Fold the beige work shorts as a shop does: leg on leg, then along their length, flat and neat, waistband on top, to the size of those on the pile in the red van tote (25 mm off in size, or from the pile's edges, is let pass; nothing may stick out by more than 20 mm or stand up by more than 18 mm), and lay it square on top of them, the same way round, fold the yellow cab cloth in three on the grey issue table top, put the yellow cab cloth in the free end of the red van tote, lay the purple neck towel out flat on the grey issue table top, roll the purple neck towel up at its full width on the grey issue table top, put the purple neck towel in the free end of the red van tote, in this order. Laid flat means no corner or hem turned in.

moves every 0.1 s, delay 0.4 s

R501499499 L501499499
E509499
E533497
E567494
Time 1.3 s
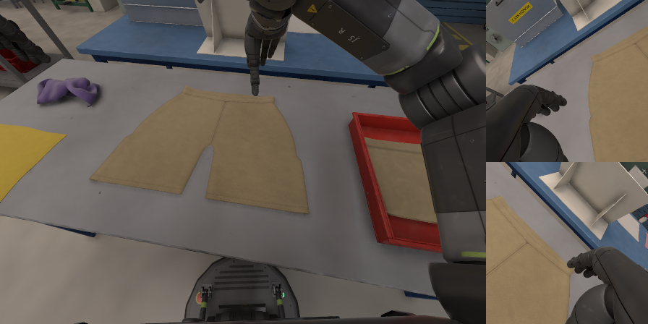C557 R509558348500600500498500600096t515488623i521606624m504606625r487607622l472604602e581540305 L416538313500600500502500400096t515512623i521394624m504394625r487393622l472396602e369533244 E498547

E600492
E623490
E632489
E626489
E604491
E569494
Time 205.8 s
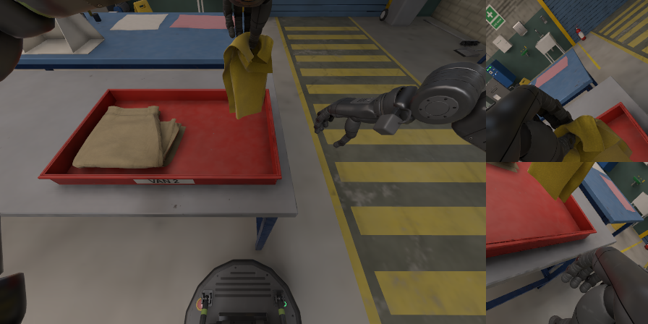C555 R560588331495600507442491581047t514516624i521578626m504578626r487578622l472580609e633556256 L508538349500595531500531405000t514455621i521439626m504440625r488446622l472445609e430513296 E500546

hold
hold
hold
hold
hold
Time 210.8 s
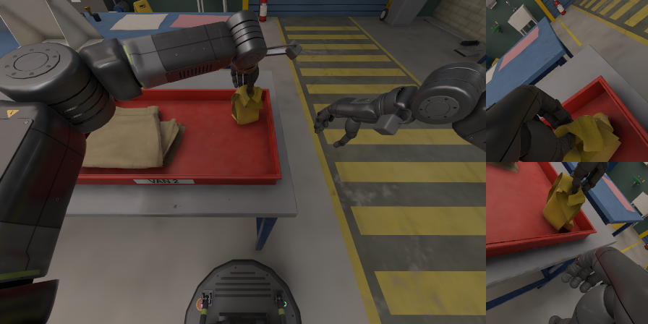C555 R560588331495600507442491581047t514516624i521578626m504578626r487578622l472580609e633556255 L508583373500600510499510400001t514455621i521439626m504441625r488446622l472445609e436538305 E500546

L499513481490500500500
L499512481490500500500
L499512481490500500500
L498511481490500500500
L498512482490500500500e501504501
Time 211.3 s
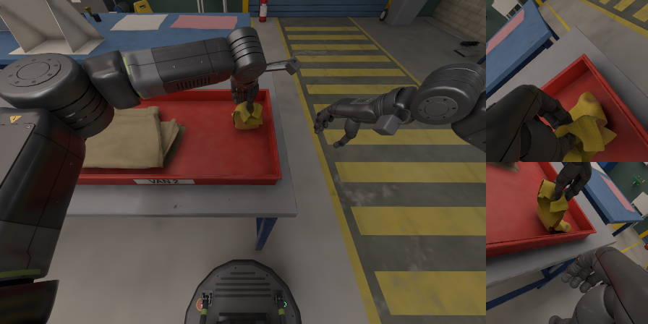C555 R560588331495600507442491581047t514516624i521578626m504578626r487578622l472580609e633556256 L507590363500600497499497400001t514456621i521439626m504441625r488446622l472445609e434542306 E500546

L499511482490500500500e502503501
L499510482490500500500
L500509483491500500500
L499508486492500500500
L499505489494500500500
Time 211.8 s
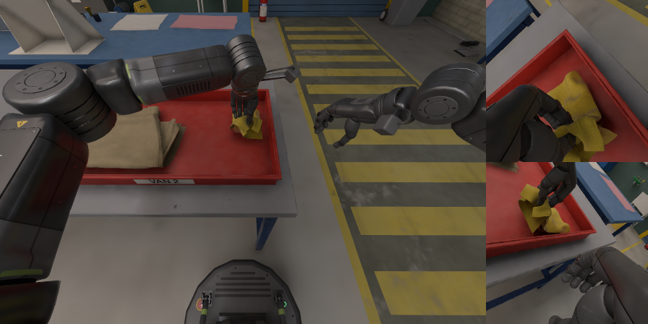C555 R560588331495600507442491581047t514516624i521578626m504578626r487578622l472580609e633556255 L507596353500598481499481402001t514456622i521440626m504441625r488446622l472445609e434544306 E500546

hold
L499500497
hold
hold
hold
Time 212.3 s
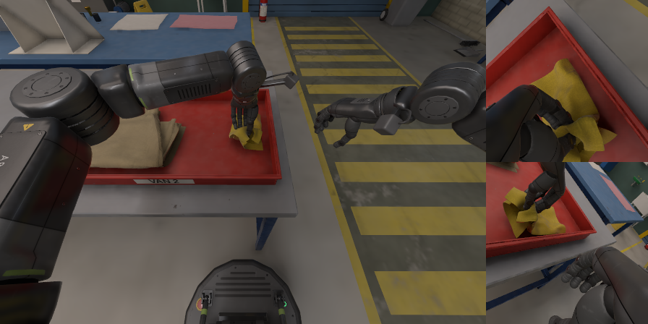C555 R560588331495600507442491581047t514516624i521578626m504578626r487578622l472580609e633556255 L507600347500595470499470405001t514456622i520440626m504441625r488446622l472445609e434546306 E500546

L499501499
L499504500
L499508500501500500500
L499510500502500500500
L499511499504500500500
L499511498505500500500
L499512497509500500500
L499511496513500500500
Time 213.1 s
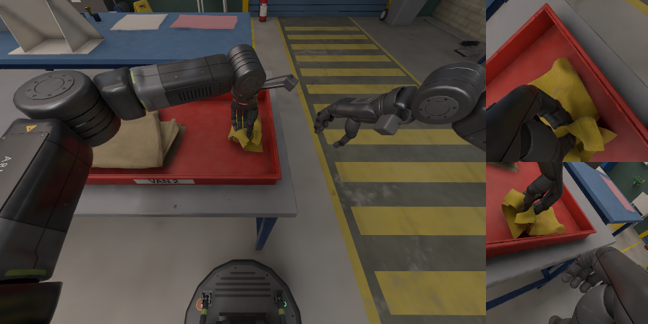C555 R560588331495600507442491581047t514516624i521578626m504578626r487578622l472580609e633556255 L507602347500595470499470405001t514456622i520440626m504441625r488446622l472445609e433548306 E500546

L499511495515500500500e493502499
L499511494515500500500e494502499
L499510494512500500500e496503499
L499508494509500500500e497504499
L499504496505500500500e499503500
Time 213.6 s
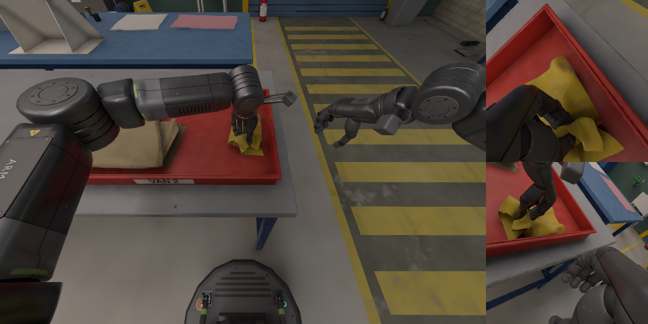C555 R560588331495600507442491581047t514516624i521578626m504578626r487578622l472580609e633556255 L507608347500599484499484401001t514456622i521440626m504441625r488446622l472445609e431550306 E500546

Le500502500
L499503498500500500500
hold
hold
hold
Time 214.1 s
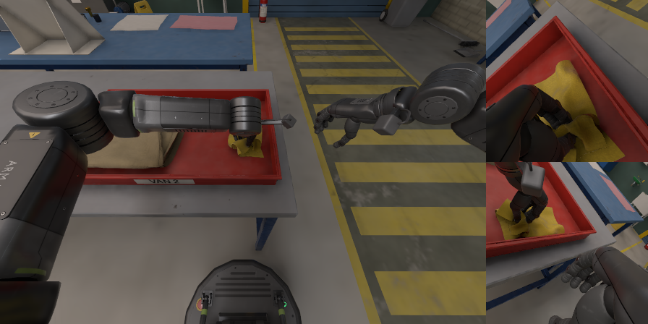C555 R560588331495600507442491581047t514516624i521578626m504578626r487578622l472580609e633556256 L507611346500600500499500400000t514455621i520440626m504441625r488446622l472445609e429551306 E500546

Lt504477488i500519492m500510496
L499503499500500500500t504479490i500518493
Lt503485494i499515495m500508497r500500499l500499500
L500503498t501500500i499506498m501503499r500496500l500495500
L500504498500500500500t500510502i499500499m501499499r500493500l500494500
Lt500511503m501499500l500494500
L499503498501500500500t500514503i500495500m500495500r500494500l500493500
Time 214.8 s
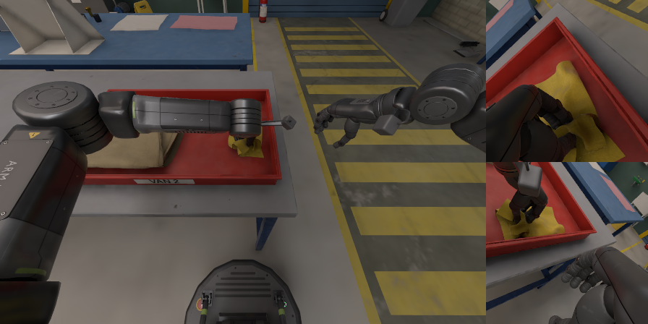C555 R560588332495600507442491581047t514516624i521578626m504578626r487578622l472580609e633556256 L507611347500600501499501400001t515456622i522440626m503440626r488446622l472445609e429551306 E500546

Lt501513502i500496500m500496500r500497500l500495500
L498502498501500500500t501516501i500495500m500495500r500495500l500494500
Lt501513501i500499500m500499500r500498500l500498500
Lt501515501i500495500m500495500r500495500l500495500
Lt500512501i500496500m500496500
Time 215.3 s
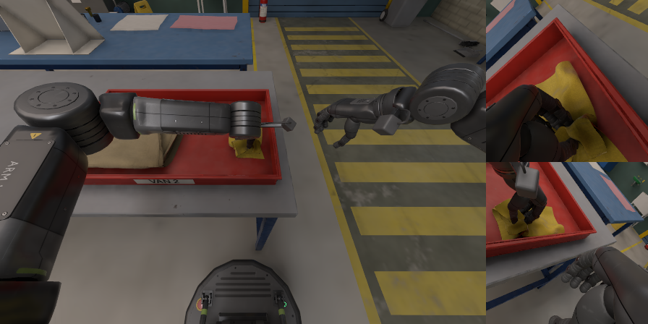C555 R560588331495600507442491581047t514516624i521578626m504578626r487578622l472580609e633556256 L507612346500600503499503400013t515465624i521438625m504438625r487437622l472436609e429551306 E500546

Lt500514500i500494500m500494500r500494500l500494500
Lt500512500
hold
Lt500509500i500496500m500496500r500496500l500496500
Lt500507500
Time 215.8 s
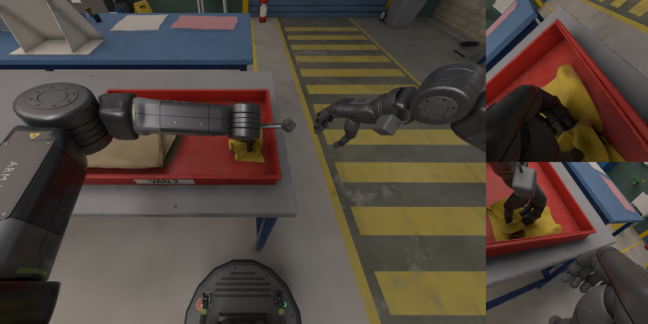C555 R560588331495600507442491581047t514516624i521578626m504578626r487578622l472580609e633556256 L507612346501600503499503400032t515478624i521432625m504432625r487431622l472429609e429551306 E500546

Lt500508500i500495500m500495500r500495500l500495500
Lt500506501
Lt500507501i500495500m500495500r500495500l500495500
Lt500505501
L499503499t501506500i500496500m500496500r500496500l500496500
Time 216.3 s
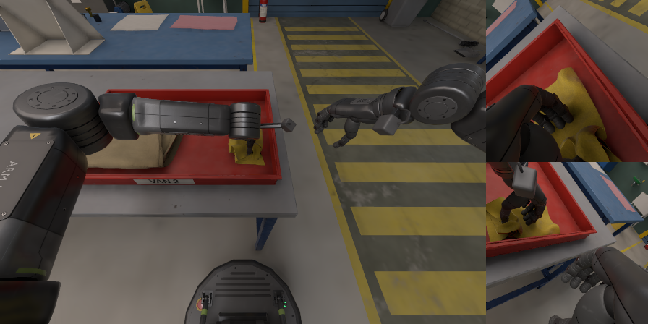C555 R560588331495600507442491581047t514516624i521578626m504578626r487578622l472580609e633556256 L507612346501600503499503400047t515487623i521426625m504426625r487425622l472423609e429551306 E500546

Li500497500m500497500r500497500l500497500
Lt501506500i500496500m500496500r500496500l500496500
L499503498t501506500i500496500m500496500r500496500
Ll500498500
hold
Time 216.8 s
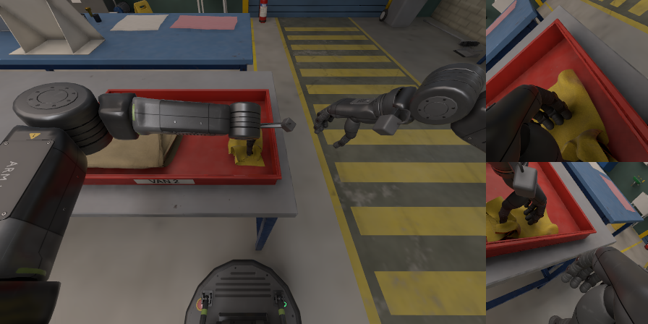C555 R560588331495600507442491581047t514516624i521578626m504578626r487578622l472580609e633556256 L507612346501600503499503400057t515492624i521419625m504419625r487419622l472416610e429551306 E500546

Lt500504500i500498500m500498500r500498500l500498500
hold
Ll501499500
Lt501502500
hold
Lt501501500
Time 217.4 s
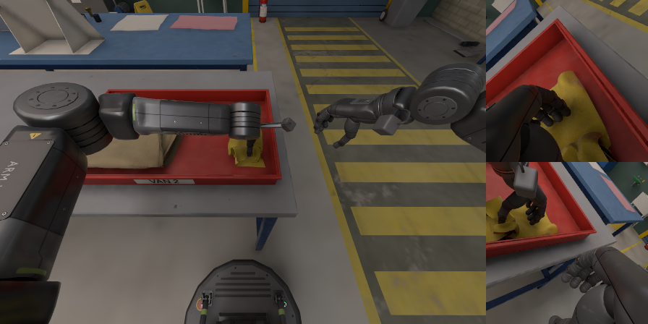C555 R560588331495600507442491581047t514516624i521578626m504578626r487578622l472580609e633556256 L507612346501600503499503400067t515496624i521414625m504414625r487413622l472411609e429551306 E500546

Lt501500500
hold
Lt501500500
L499504499498500501500t500499500
Lt500501500i500498500m500498500r500498500l500499500
L499504499498500500500t500501501
Lt501503501i500496500m500496500r500496500l500497499
hold
Lt501504500i500498500m500496500
hold
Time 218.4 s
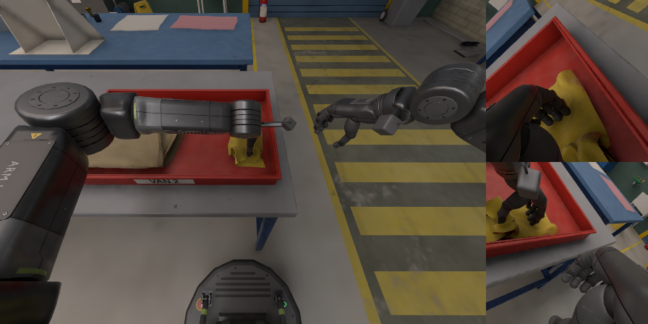C555 R560588332495600507442491581047t514516624i521578626m504578626r487578622l472580609e633556256 L507612346500600500499500400068t515495624i521412625m504413625r487412622l473411609e429551306 E500546

Lt501506499i500498500m500496500r500498500l500498499
Lt501506499
Lt501508499i500497500m500495500r500497500l500497499
Li500497500m500495500
hold
Li500498500
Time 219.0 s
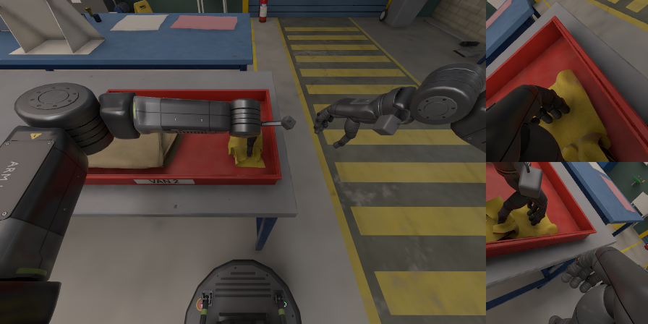C555 R560588331495600507442491581047t514516624i521578626m504578626r487578622l472580609e633556256 L507612346501600500499500400074t515497624i521409625m504408625r487408622l473408608e429551306 E500546

Lt501504500i500496500m500495500r500498500l500498499
L499503500m500495501
Lm500495501
Lt500501501
Lt500502500i500499500m500494500r500498500l499496498
hold
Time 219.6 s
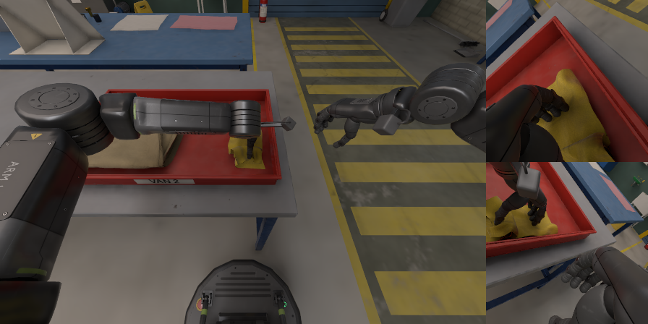C555 R560588332495600507442491581047t514516624i521578626m504578626r487578622l472580609e633556256 L507612346500600501499501400085t515504624i521404625m504404625r487405622l473405607e429551306 E500546

Lt500504499i500498500m500493500r500496500l499495498
hold
L498503499t500504499i500497500m500493499r500496500l499495498
Lm500494499
Li500497500m500493500r500497500l500497498
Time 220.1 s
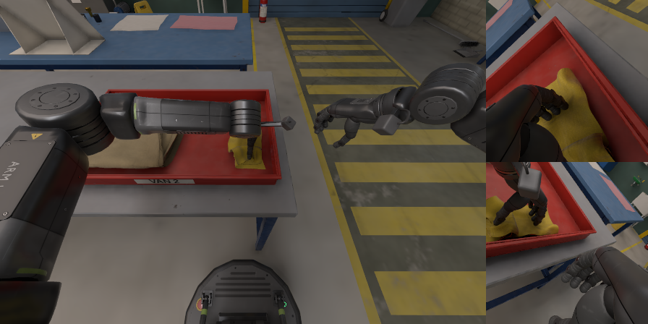C555 R560588332495600507442491581047t514516624i521578626m504578626r487578622l472580609e633556256 L507612347500600501499501400090t515505624i521402625m504400625r487402622l473404607e429551306 E500546

Lt501501500m500495500
L499502500t501499500
Lt501498500m500499500
Lt501499500i500498499m499498500r500498500l499495498
Lt501498500
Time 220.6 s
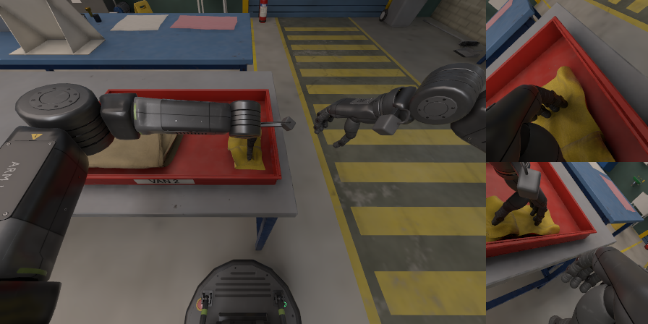C555 R560588332495600507442491581047t514516624i521578626m504578626r487578622l472580609e633556256 L507612347500600501499501400096t515509623i521397625m504393625r487397622l472400605e429552306 E500546

Lt501499500m499499500
hold
Lm500501500
Lt500499500i500501500
Lm500502500
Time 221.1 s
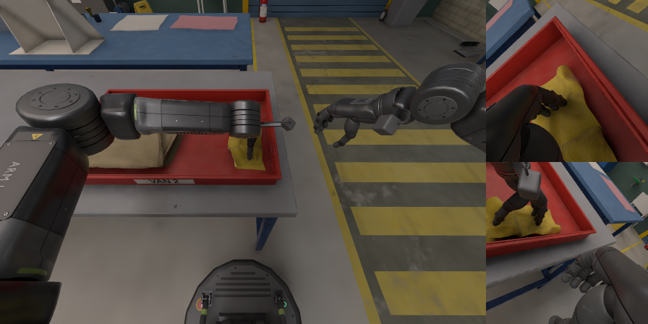C555 R560588332495600507442491581047t514516624i521578626m504578626r487578622l472580609e633556256 L507613347500600501499501400096t516508623i521395624m504392625r487395622l472397603e429552306 E500546

Lm500502501
Lt500499501
Lm500503501
Lt500499500
Lt500499500m501504501
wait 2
Lm500504501
hold
Lm500505501
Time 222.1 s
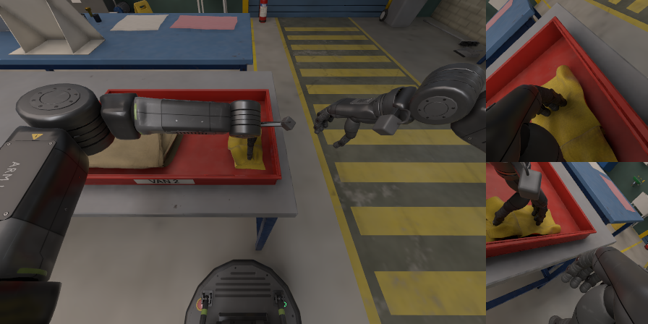C555 R560588331495600507442491581047t514516624i521578626m504578626r487578622l472580609e633556256 L507612347500600501499501400096t516508623i521395624m504394625r487394622l472396602e429552306 E500546

hold
Lt499499500
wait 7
Lm500505500
hold
Lt500498501
Lm500502501
hold
Lt500499500
Lm500501501
hold
hold
Lm500500501
hold
hold
Lm500499500
